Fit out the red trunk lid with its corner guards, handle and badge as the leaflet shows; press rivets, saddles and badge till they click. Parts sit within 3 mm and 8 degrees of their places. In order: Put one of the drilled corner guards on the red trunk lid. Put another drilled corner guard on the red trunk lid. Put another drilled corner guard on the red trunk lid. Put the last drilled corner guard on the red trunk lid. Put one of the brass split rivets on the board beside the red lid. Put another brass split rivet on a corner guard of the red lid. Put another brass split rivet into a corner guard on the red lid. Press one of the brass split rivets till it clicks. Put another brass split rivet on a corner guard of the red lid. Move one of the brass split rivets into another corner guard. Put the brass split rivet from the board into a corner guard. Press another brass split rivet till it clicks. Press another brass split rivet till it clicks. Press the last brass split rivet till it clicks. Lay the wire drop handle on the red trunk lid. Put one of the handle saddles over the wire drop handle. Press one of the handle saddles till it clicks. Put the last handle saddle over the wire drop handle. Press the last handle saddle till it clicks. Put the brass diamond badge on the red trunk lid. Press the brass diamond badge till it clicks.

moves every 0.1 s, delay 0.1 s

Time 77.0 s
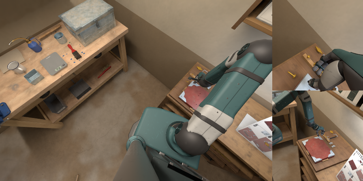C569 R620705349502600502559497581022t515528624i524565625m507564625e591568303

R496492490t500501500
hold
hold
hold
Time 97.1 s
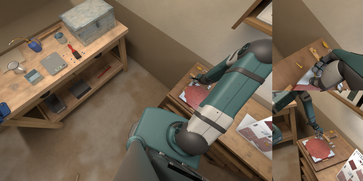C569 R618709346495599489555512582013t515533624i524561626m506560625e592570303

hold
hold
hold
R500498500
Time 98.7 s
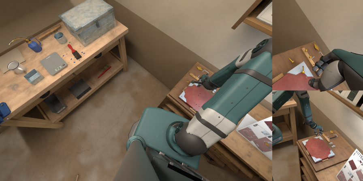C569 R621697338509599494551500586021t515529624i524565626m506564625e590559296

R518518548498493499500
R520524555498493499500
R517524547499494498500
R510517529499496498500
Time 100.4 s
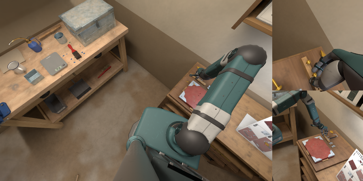C569 R629714363513599493540502592010t515534624i524558626m506559626e593580308

Rt500504500i500493499m500495500
Rt500502500i499496499m500499499
Rt500503499m500498499
Rt501508497i498496498m500496497
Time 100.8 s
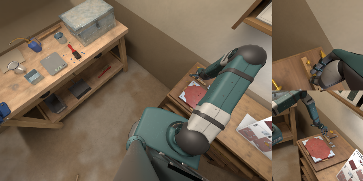C569 R629713363513599493540502592004t515535625i525553626m506556626e593580308

Rt501507498i499497499m500496498
Rt500505499
R500495500t500504499m500497499
R500490499
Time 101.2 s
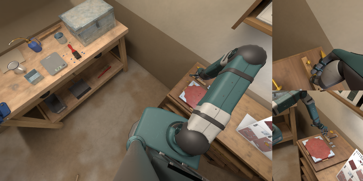C569 R629713363513599493540502592004t515536624i524554626m506556625e593580308

R498484497
R494481492
R480477477500499500500
R466477459
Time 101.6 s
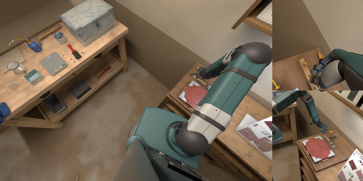C569 R628707361513599493540502592004t515536624i524553626m506556625e592575306

R456484447500499500500
R452493442500498500500t501506498
R451498442499498500500t501507497m500496498
R452500443499498501500i499496498
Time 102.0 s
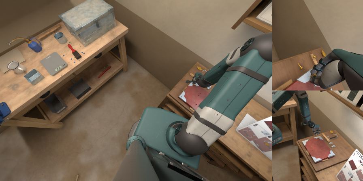C569 R611700341513599494538501593004t515536624i524553626m506556625e586562301

R456502448499498501500
R463504456499498500500t500507498
R477506472499498500500
R489507487
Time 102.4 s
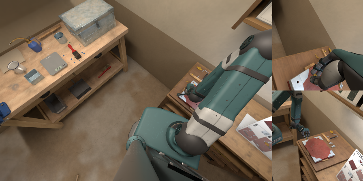C569 R593701319513599494535501594003t516536624i524553625m507556625e584560301

R495505496
hold
hold
hold
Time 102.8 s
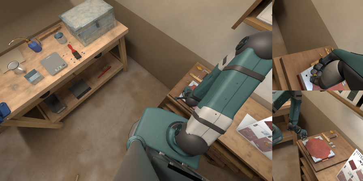C569 R589703315513599494534502594003t515536624i524553625m507556625e584563303

R498504503497497500500
R497507506494494501500
R497508505
R499507502i499497499
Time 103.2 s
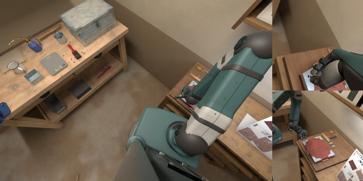C569 R589705317513599489529507595003t515536624i524553625m507556625e583563304

R500506500
R500505500
R500504500
hold
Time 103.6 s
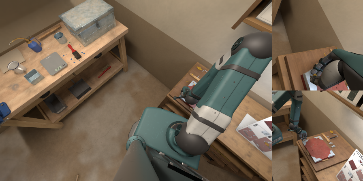C569 R589707317513599489529507596003t515536624i524553625m507556625e584566306

hold
hold
R500502500
R500504500
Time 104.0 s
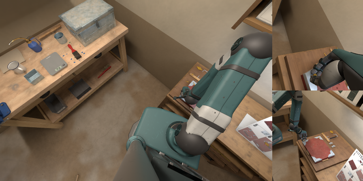C569 R589707317513599489529507596003t515536624i524553625m507556625e584566306

R500504500
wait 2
Rt500505498i500498499m500498499
Rt500502500i500499500m500499500
Rt500499500i500501500m500501500
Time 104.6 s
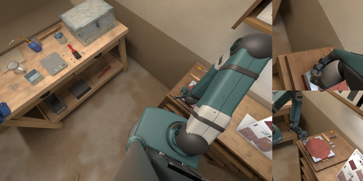C569 R589708317513599489529507596003t515536624i524553625m507556625e584567306

Rt500497500i500504500m500503500
Rt500495500i500506500m500505500
Rt500492500i500512500m500509500
Rt500496500i500509500m500507500
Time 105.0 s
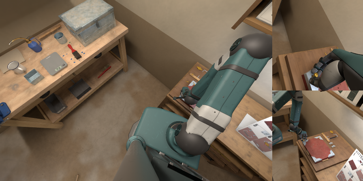C569 R589709317513599489529507596014t515531624i524559625m507561625e584567306

Rm500504500
R500499500
R500492501
R500485501
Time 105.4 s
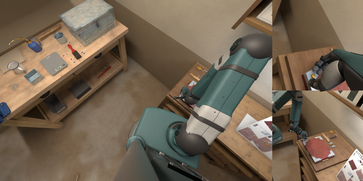C569 R588708317513599489529507596021t515529624i524565625m507565625e584567306

R500488501
hold
hold
hold
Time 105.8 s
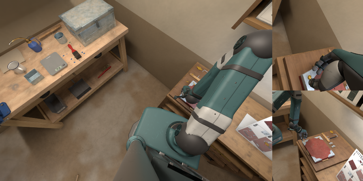C569 R588704317513599489529507596021t515529624i524565625m507565625e582562304

R503500502505508502500i500499500
R506500504511516505500t500503500m500499500
R507502505512518506500i500497500m500497500
R507504504510515505500i499499500m500499500
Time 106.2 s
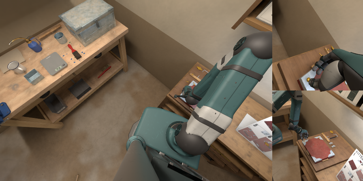C569 R590705319506600499545498589018t515531624i524564625m507564625e585565305

R504507501506509503500i500498500m500498500
R501509500t500502500i500499500
R500510500t500498500i500501500m500501500
R500510500t500502500i500499500m500499500
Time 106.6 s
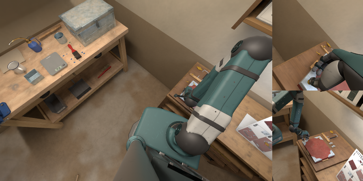C569 R591708320503600504552495585015t515533624i524562625m507562625e587569306

Rt500499500i500499500
Rt500498501i500499500m500499500
R501506501
R501506501t499496502
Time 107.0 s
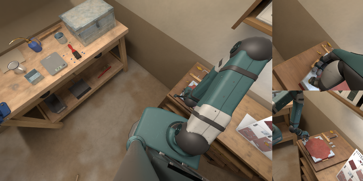C569 R591708320503600504552495585013t515534623i524562625m507562625e588571307

R502504502t499493502i500503500m500503500
R506496508500499499500t499492502
R511488517499497498500t499492502
R522488533497495497500t500497500
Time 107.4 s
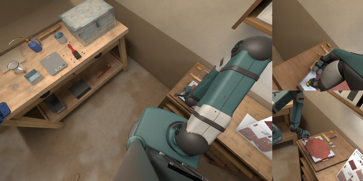C569 R592707322503600503551496586021t515528625i524564625m507564625e587569306

R531493549496494497500t500501499
R536497557496494497500t500503499
R537499558496494496500
R536500556497494496500t500501500
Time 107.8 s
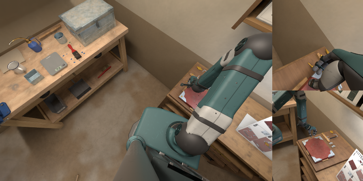C569 R608705345508600497542499591021t515528624i524565625m507565625e586566304

R534502553497494497500
R529506546497495497500
R524508538498496498500
R515508524499497498500
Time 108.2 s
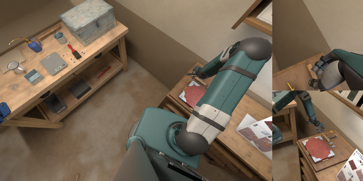C569 R620707365512599493535502594021t515529624i524565625m507565625e588574308

R507505511
R502503504
hold
hold
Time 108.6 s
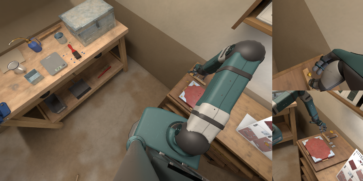C569 R622708369513599493534502594021t515529624i524565625m507565625e589577310

hold
R499505501
R498511503
R498512503
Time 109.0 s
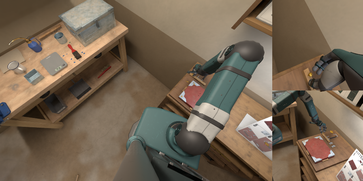C569 R622710369513599493534502594021t515529624i524565625m507565625e589578310

R499510501t500505500i500495500m500496500
hold
R500501500t500505500i500495500m500496500
Rt500505500i500495500m500496500
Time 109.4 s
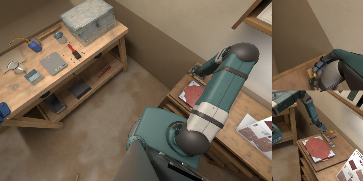C569 R622713370513599494534502594013t515533624i524560625m507562625e589581311

Rt500504500i500495500m500496500
Rt500505500i500495500m500496500
Rt500505500i500494500m500495500
Rt500500499i499500500m500498500
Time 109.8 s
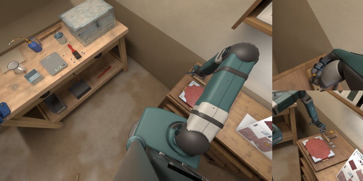C569 R622713370513599494534502594005t515536625i524555626m507557625e589581311

Rt501505498i499498499m500499499
R500501500500500500500t501509497i499497498m499498498
R500500500i499496498
R500496500m500497499
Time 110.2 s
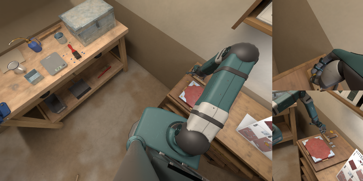C569 R622713370513599494534502594004t515537624i524555626m506557625e589581311

R500491500i499496499
R500486498
R501482493m500496498
R504478474500503500500t500505498
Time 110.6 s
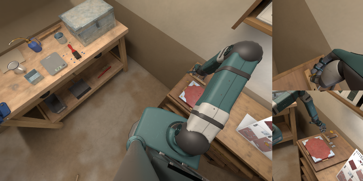C569 R622709369513599494534501594003t515538624i524555626m507557625e588578310

R507476454500506500500t500504499i499497499m500497499
R509483438500509500500
R511493430500511500500t501506498i499497499
R512499427499512500500t501507498
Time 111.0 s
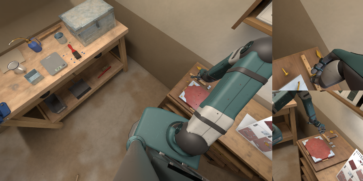C569 R625701345513599493545501589004t515537624i524555626m507557625e592564300

R512500426499513500500t501508497i499496498m499497498
R512499425499515500500t501507498m499496498
R513499425500516500500
R513500425499517500500
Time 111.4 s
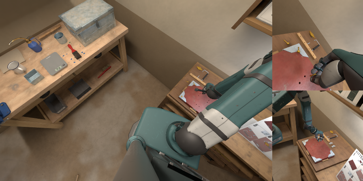C569 R630700315511599491563501578003t515538624i524555625m506557625e600560287

R513500425499518500500
R513500426499519500500
R512500428499519500500
R511502434499518500500
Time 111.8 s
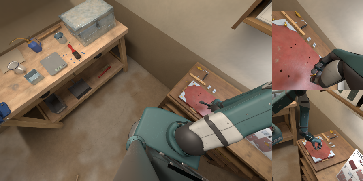C569 R634700288508599488579501561003t515537624i524555625m506556625e607559276

R510504444499516500500
R507506462499511500500
R504505479499506500500
R502503490t500506498i500497499m500498499
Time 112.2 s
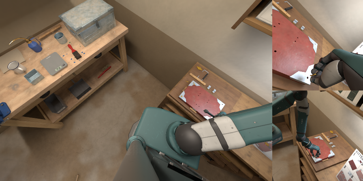C569 R636702270505599487589501545003t515537624i524555625m506556625e614560262

Rt500505498i500498499
hold
hold
R502503503496496505500t500505499i499498500
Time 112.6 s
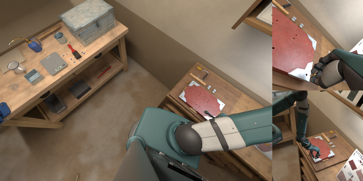C569 R637702268505599486590502544003t515537624i524555625m506557625e615561261

R504506506493493511500
R504507506494494511500
R503507504496496507500t501504499i500498499
R502508502t501504499i500498499m500499500
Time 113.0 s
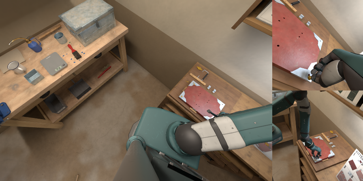C569 R638705270493597478584517551000t515542623i523553625m506555624e614560262

R500508501t500500501i500497500m501498501
R500505501500500500500t500500502i500498501
Rm500497501
Rt500501500m500499500
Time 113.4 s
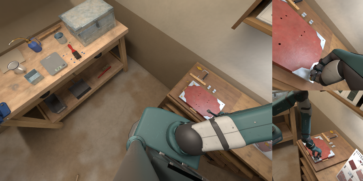C569 R638707270493597478584518551000t515542625i524552626m507553625e615562262

Rt501507498i499496499m499497499
Rt501509497i499495498m500496498
Rt501505498i499496499m500497499
Rt500503499i500497499m500498500
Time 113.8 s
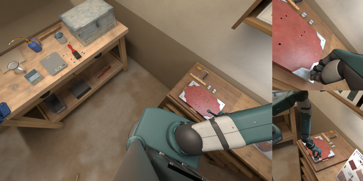C569 R638707270493597478584518551000t515543624i524551626m506552625e615562262

hold
Ri499498499
Rt501504499
Rt501504499i500501500
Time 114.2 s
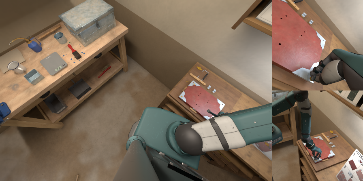C569 R638707270493597478584518551000t514542625i523549625m506551625e615562262

hold
hold
hold
hold
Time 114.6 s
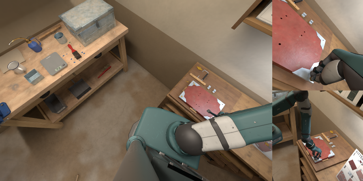C569 R638707270493597478584518551000t514541625i523548625m506551625e615562262

Rt500504499
hold
hold
Ri501502500
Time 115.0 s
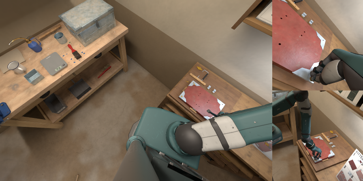C569 R638707270493597478584518551000t514541625i523548625m506551625e615562262

hold
Rt501503498
hold
Rt500503499
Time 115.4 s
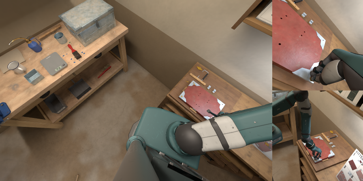C569 R638707270493597478584518551000t514541625i524548625m506551625e615562262

Rt500505499
Ri500501500
Rt501504499i500502500
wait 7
Ri501502500
hold
hold
Rt500503498
hold
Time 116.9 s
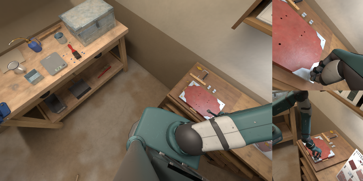C569 R638707270493597478584518551000t514541625i524548625m506551625e615562262

Rt500504499
Rt500505499m500498499
hold
R500498500t501504499m500499499
R500496500
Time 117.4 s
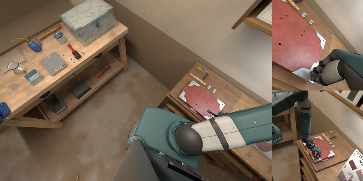C569 R638707270493597478584518551000t514541624i524548625m506551625e615562262

R500494500500501500500
R501492499501502499500t500504499
R501490497503505498500
R502487495504508498500
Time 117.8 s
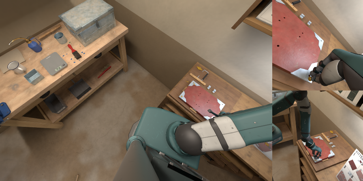C569 R638704269493598480586516548000t514541625i524548625m506551625e613559261

R502485494506511497500
R502484492507513496500
R502487493506511497500
hold
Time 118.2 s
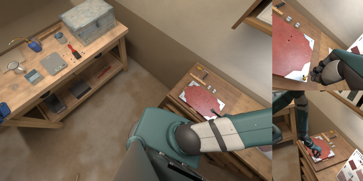C569 R639697267495599490594508534000t514541625i524548625m506551625e610555258

hold
hold
hold
hold
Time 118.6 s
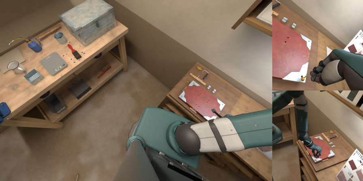C569 R639697267495599490594508534000t514541625i524548625m506551625e610554258

hold
hold
hold
hold
hold
hold
hold
hold
hold
hold
hold
hold
hold
hold
hold
hold
hold
hold
hold
hold
hold
hold
Rt501504499
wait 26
Ri500501500
hold
hold
hold
hold
hold
hold
hold
Ri501502500
hold
hold
Rt500503499
Rm500499500
hold
hold
hold
hold
hold
hold
hold
hold
hold
hold
hold
hold
hold
hold
hold
hold
hold
hold
hold
hold
hold
hold
Ri500502500
hold
hold
Rt500501500i501505501m500498499
Rt500487502i502522504m499491489
Rt499468503i500540504m498487472
Rt499460501i494551499m498491458
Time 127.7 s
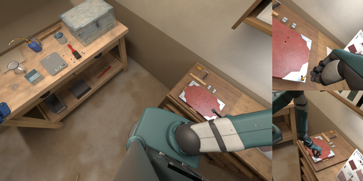C569 R639697267495599490594508534002t514535626i524557627m507546620e610555257

Rt501459496i492540495m500500462
hold
Ri496510497m501503493
Ri498506498m501502497
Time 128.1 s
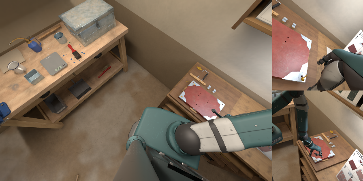C569 R639697267495599490594508534062t514493625i517600626m505541577e610555257

hold
hold
R498507501491483490500t500504501i499498501
R495515502481466480500t500515501i499489502
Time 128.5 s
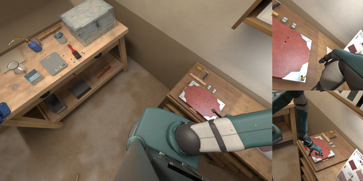C569 R640697267497599489593507536071t515488623i515605624m506543574e612556258

R494522502477461476500t501516499i500489501
R494525502477466477500t500513496i500486497
R495519501484477483500t500510491i500489492
R497511501491488490500t501511484i501486482
